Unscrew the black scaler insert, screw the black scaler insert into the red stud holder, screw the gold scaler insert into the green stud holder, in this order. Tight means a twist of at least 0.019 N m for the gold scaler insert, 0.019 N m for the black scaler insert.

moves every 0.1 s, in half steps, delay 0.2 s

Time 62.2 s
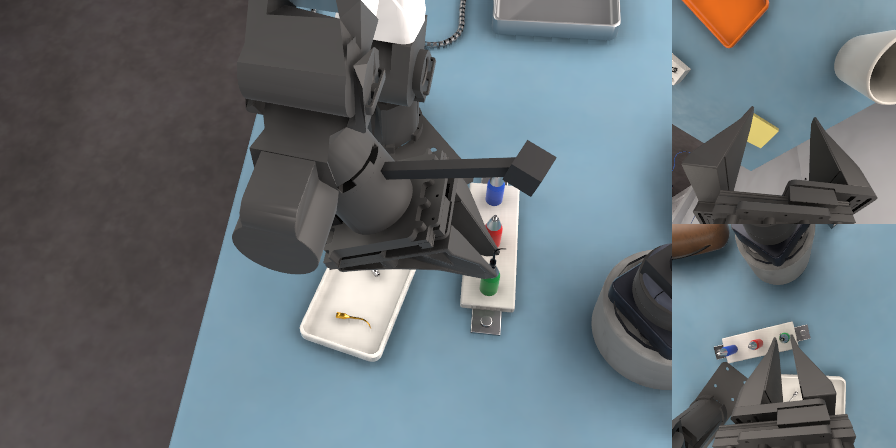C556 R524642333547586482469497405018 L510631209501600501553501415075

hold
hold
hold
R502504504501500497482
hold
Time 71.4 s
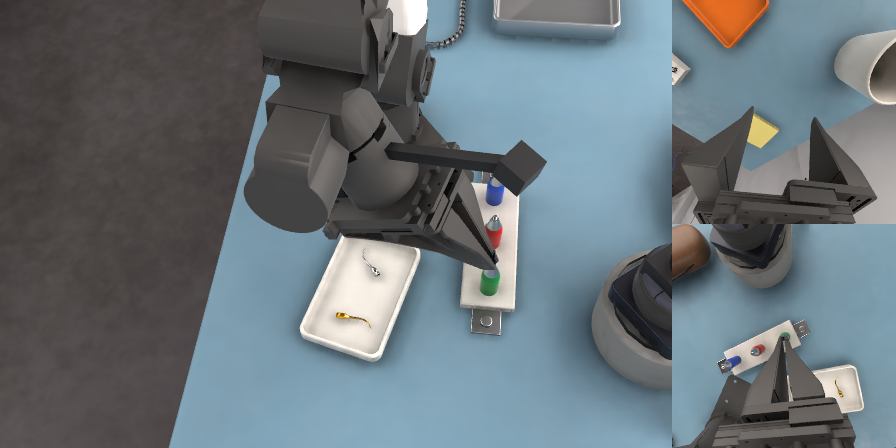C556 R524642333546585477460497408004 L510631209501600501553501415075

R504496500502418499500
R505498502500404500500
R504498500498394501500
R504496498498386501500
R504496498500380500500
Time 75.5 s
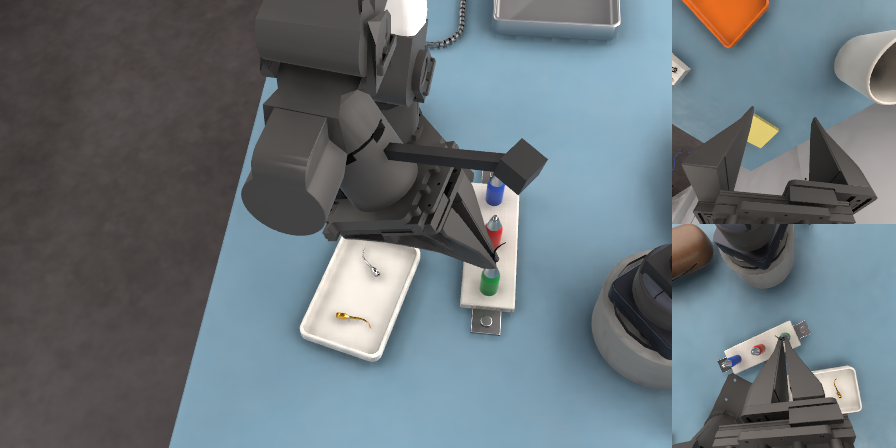C556 R524642333549585482470497405004 L510631209501600501553501415075

R503498501499398503500
R502498499499390503500
R502498499499384503500
R502498499500380500500
R502498499498378501500
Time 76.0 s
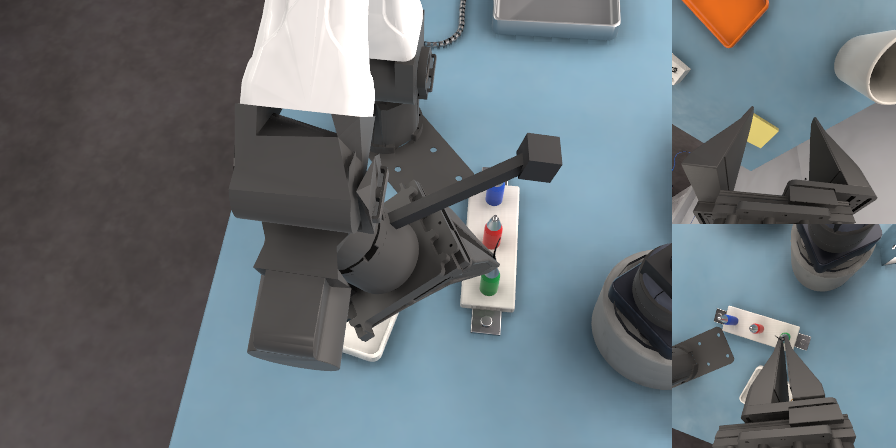C556 R524643333545586523550497413004 L510631209501600501553501415075

R502498499498378501500
R502498499499384503500
R502498499501392502500
R502498499501402502500
R502498499500414500500
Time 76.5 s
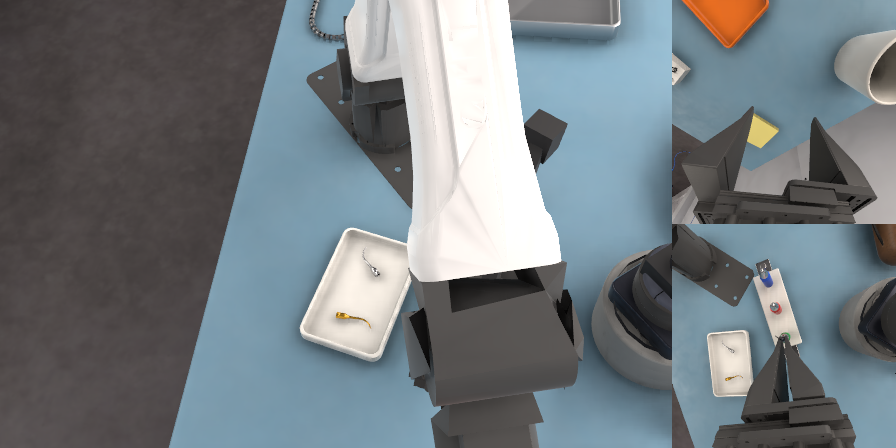C556 R525643333508587548599497490004 L510631209501600501553501415075

R502498499500434500500
R502498499503462501500
R502500499503502501524
R502500499500544500500
R502500499500576500500
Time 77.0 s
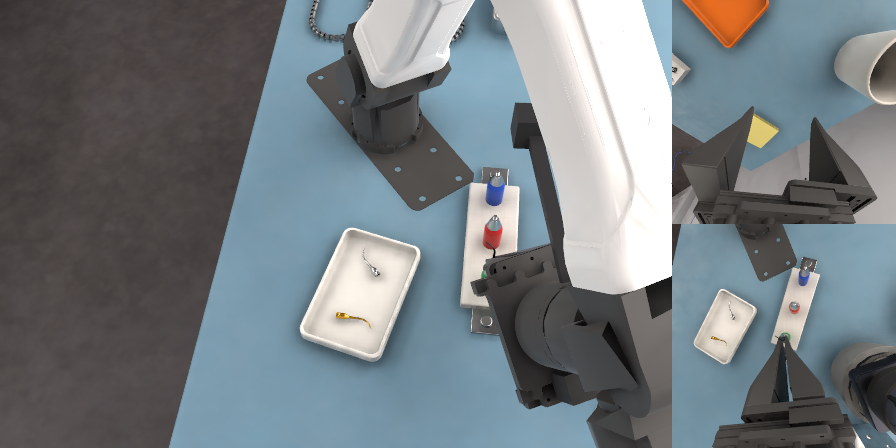C556 R525643333487587547595498531004 L510631209501600501553501415075

R502500499501592497500
R501500497500604496500
R501498497499612498500
R500496496499618498500
R501494497499620498500
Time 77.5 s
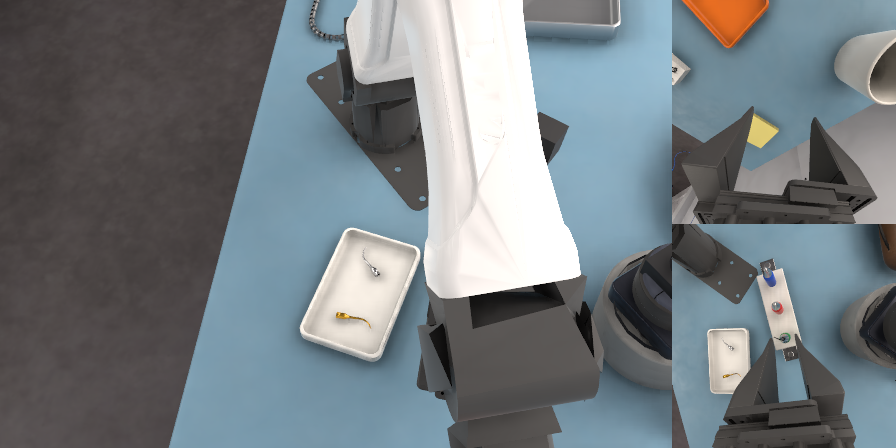C556 R524643333522587545591498459028 L510631209501600501553501415075

R499494498500622496500
R500496500500620496500
R501496502502616495500
R501498502502608495500
R503500503500596496490
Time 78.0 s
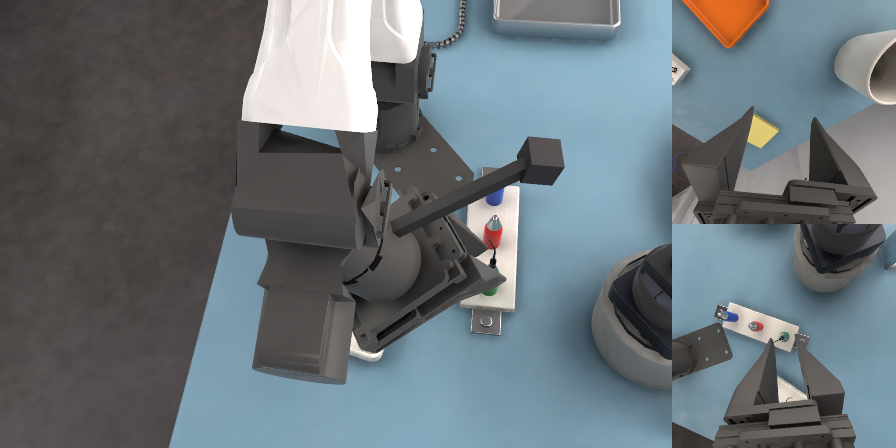C556 R524642332550586508519498402028 L510631209501600501553501415075

R503502503501584497500
R503502503501562497500
R502502504501536497500
R501504502
hold
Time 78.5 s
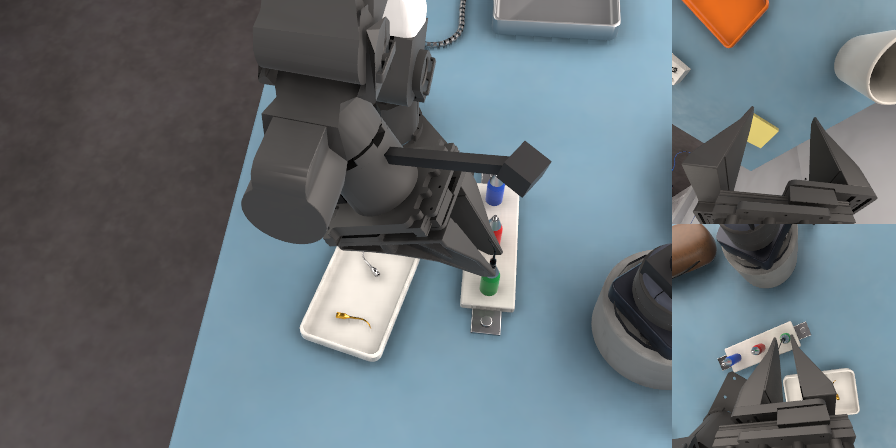C556 R524642332547586478461498408018 L510631209501600501553501415075

hold
hold
R501502502501500497482
hold
hold
hold
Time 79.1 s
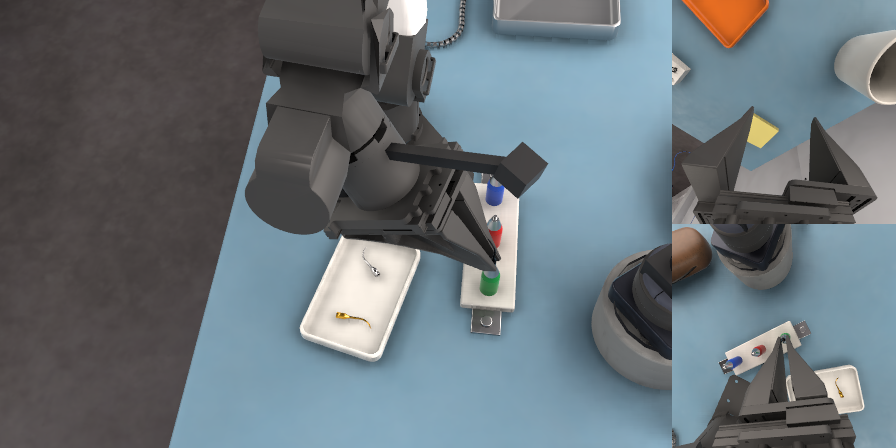C556 R524642332547585478460498409004 L510631209501600501553501415075

R503500501500484500500
R501498502497458499500
R501496502499430498500
R502498504500410500500
R501498502499398503500
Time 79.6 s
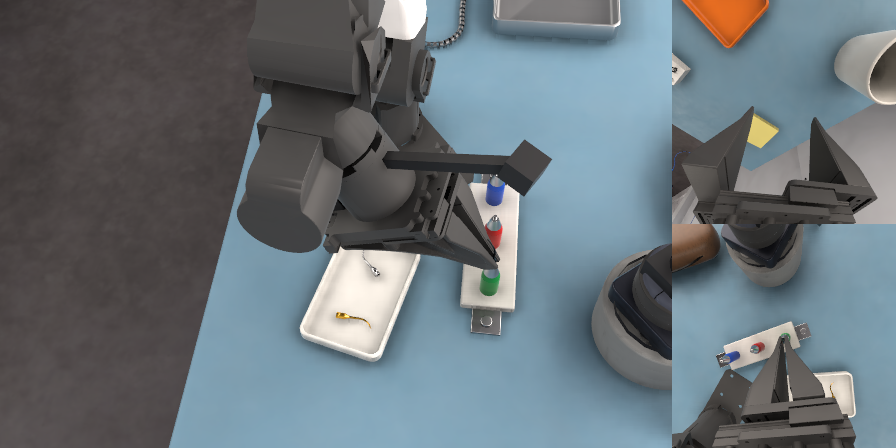C556 R524642333551585488482497402004 L510631209501600501553501415075

R500498500499390503500
R500498500499382503500
R502498499501378502500
R502498499501378502500
R502498499500378500500
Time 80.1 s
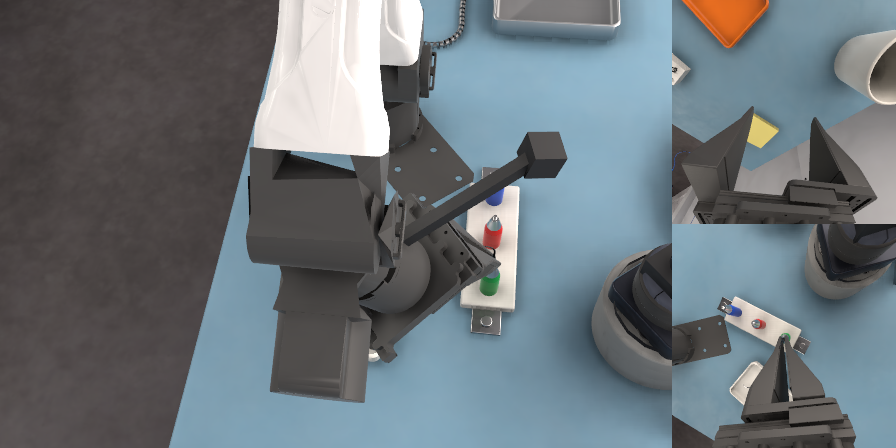C556 R525643333540586531565497424004 L510631209501600501553501415075

R502498499500384500500
R502498499500392500500
R502498499500400500500
R502498499500412500500
R501498497500434500500
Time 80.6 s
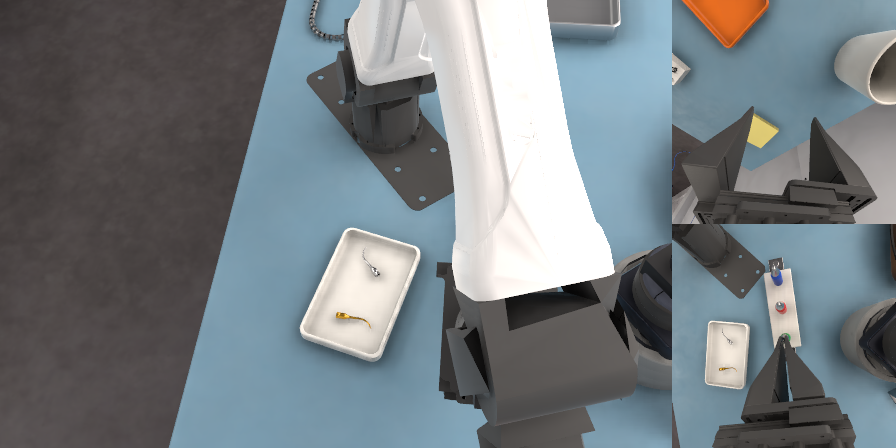C556 R525643333500587550600497505004 L510631209501600501553501415075

R501498497500464500500
R502498499500502500524
R502500499500544500500
R502500499500574500500
R499500498502594499500
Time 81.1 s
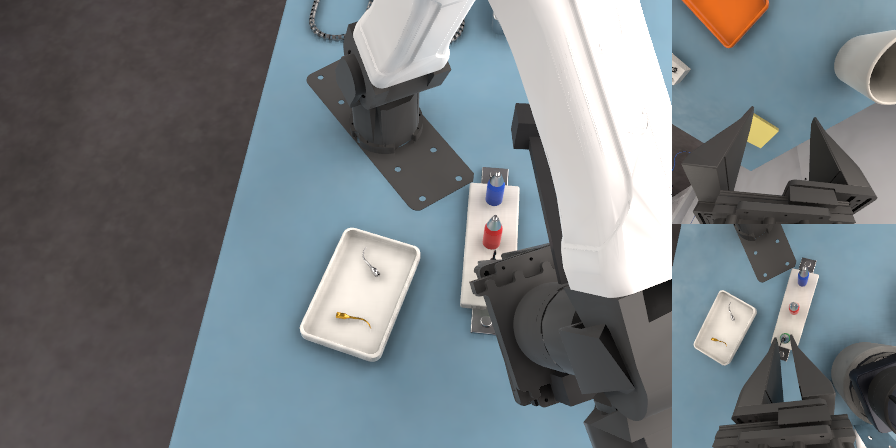C556 R525643333491587548597497523028 L510631209501600501553501415075

R500496500502604499500
R499494498499610498500
R499492498499618498500
R499494498499622498500
R500496500501622497500
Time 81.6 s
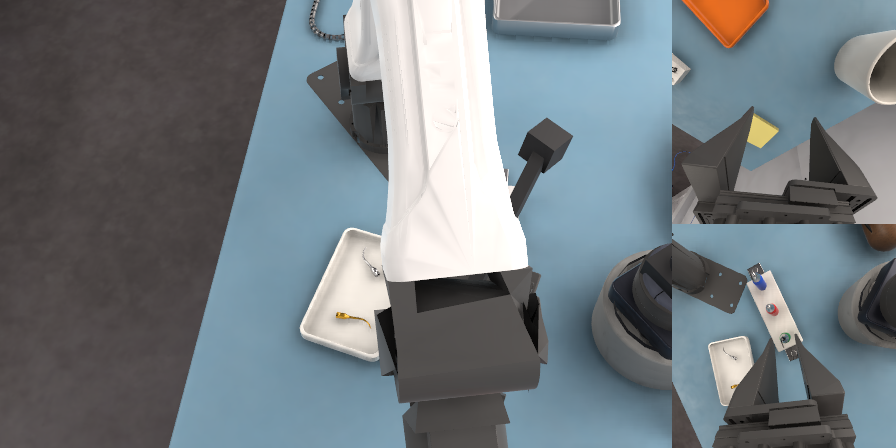C556 R524643332534586537576498435028 L510631209501600501553501415075

R500496500500620496500
R500496500500614496500
R503496501500608496500
R503498503500596496490
R503500503501586497500
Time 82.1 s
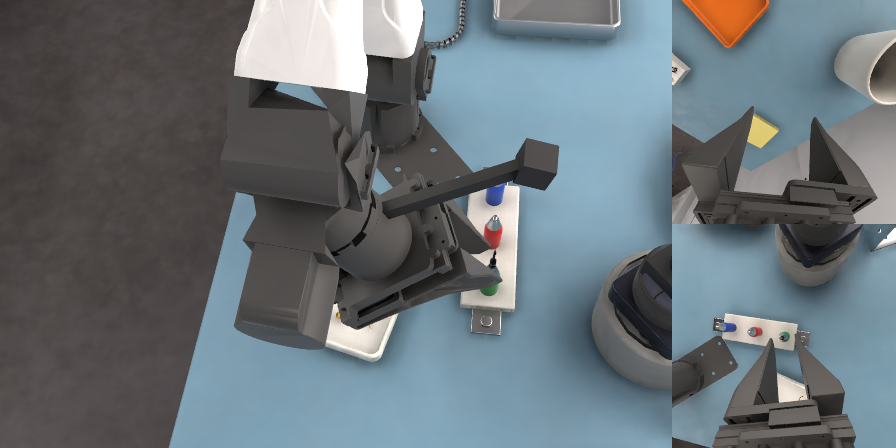C556 R524642332551586499502498400028 L510631209501600501553501415075

R503502503501562497500
R503504503501534497500
R503504501501512497500
hold
hold
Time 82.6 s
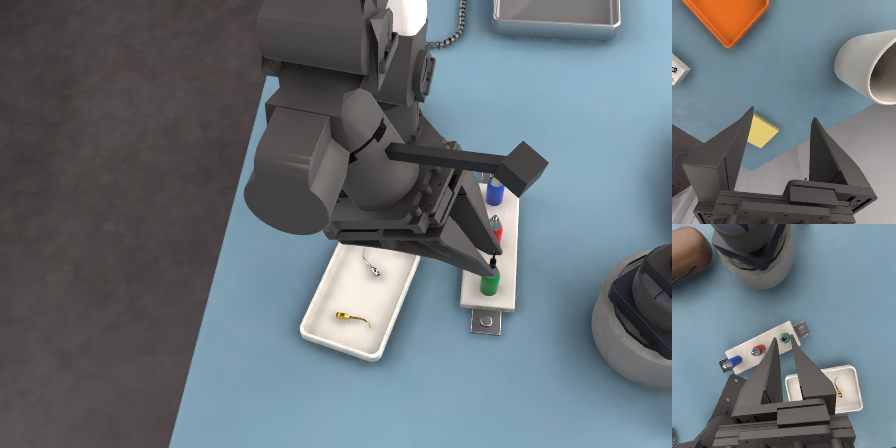C556 R524642332547586478460498409018 L510631209501600501553501415075

hold
R502502504499500498482
hold
R503502503
hold
R503500501499486498500
R500498500499458498500
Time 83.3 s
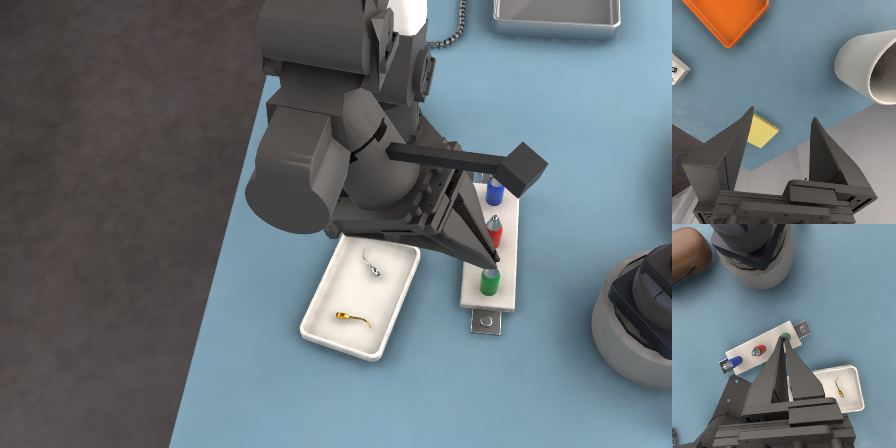C556 R524642333547586478460498408004 L510631209501600501553501415075

R502498499499428498500
R503498501500410500500
R503498501498398501500
R502498499497390503500
R503498497499384503500
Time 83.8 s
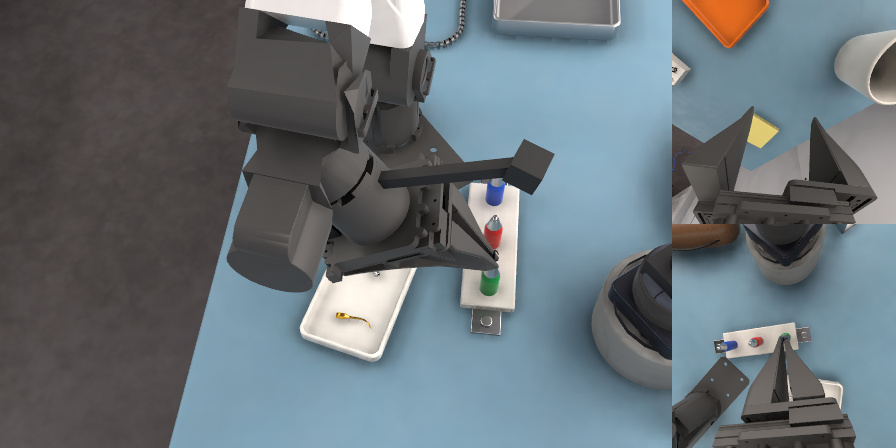C556 R524642333551586505514497401004 L510631209501600501553501415075

R503498497500378500500
R503498497500378500500
R503498497498380501500
R504498498498386501500
R504498498498394501500
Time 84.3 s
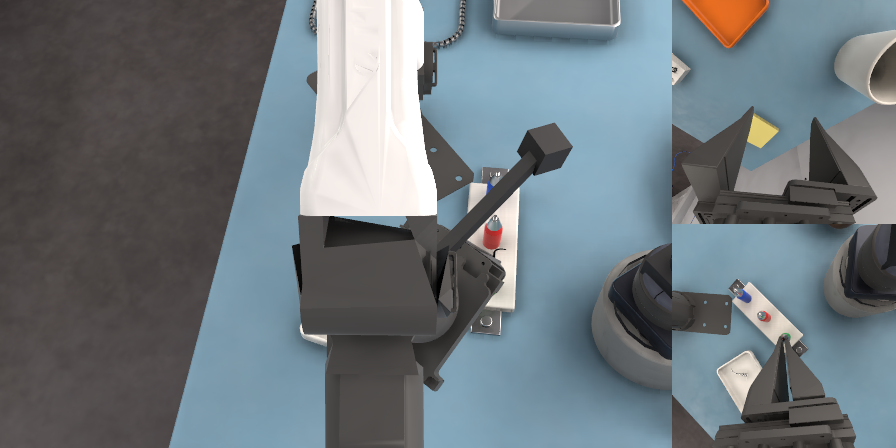C556 R525643333529586541585497447004 L510631209501600501553501415075

R504500498500402500500
R505500497500412500500
R505500497500434500500
R505500497500464500500
R505500497499504498524
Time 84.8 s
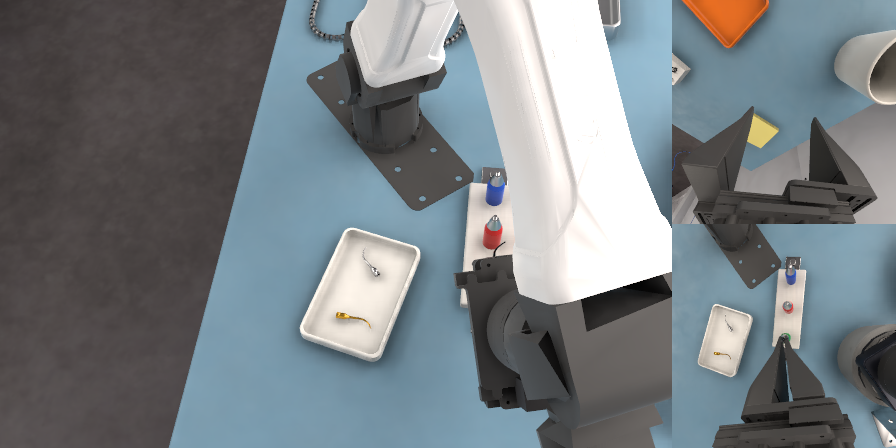C556 R525643333490587548597498525004 L510631209501600501553501415075

R504500498499546498500
R503502497499576498500
R498500496501592497500
R499496498501602497500
R499492498499610498500
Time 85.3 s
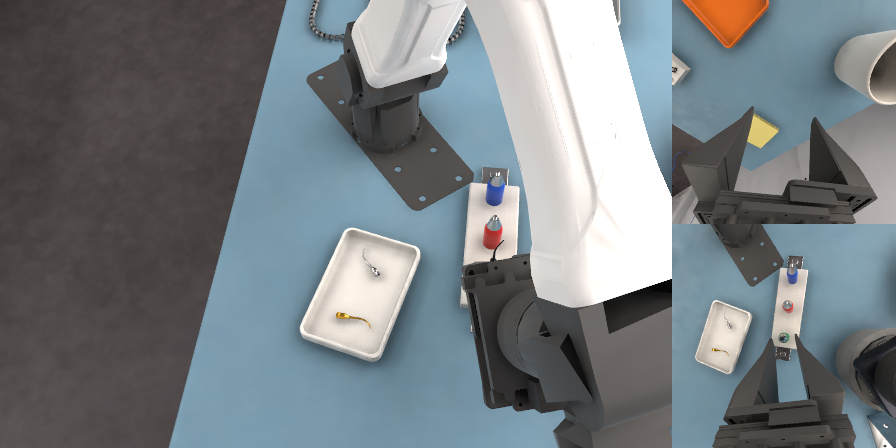C556 R525644333501587549600498501028 L510631209501600501553501415075

R499492498499618498500
R499494498501620497500
R499496498500622496500
R500496500500620496500
R501496502500616496500
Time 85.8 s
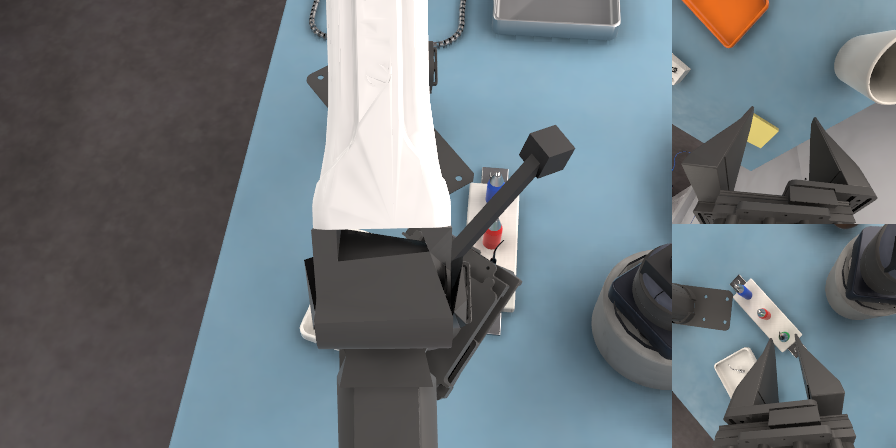C556 R524643332541586530562498421028 L510631209501600501553501415075

R501496502502606495500
R503500501502596495490
R504500505501584497500
R505502506501562497500
hold
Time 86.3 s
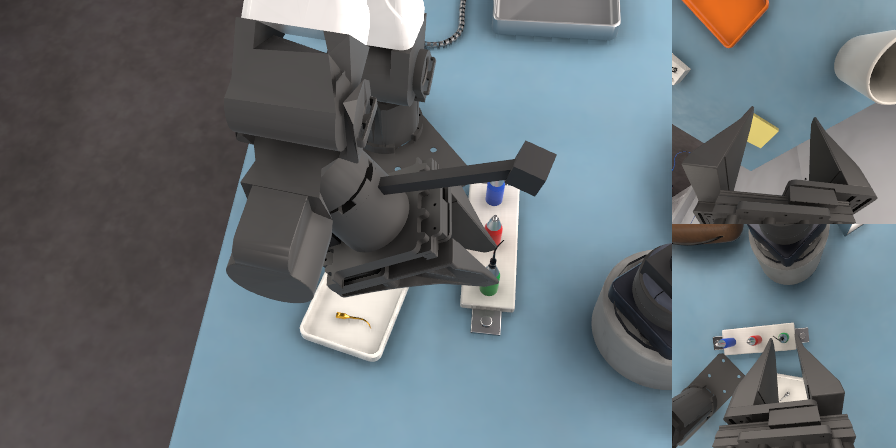C556 R524642332550586488480498402018 L510631209501600501553501415075

R501504502501512497500
hold
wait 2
R503504503500502500482
hold
hold
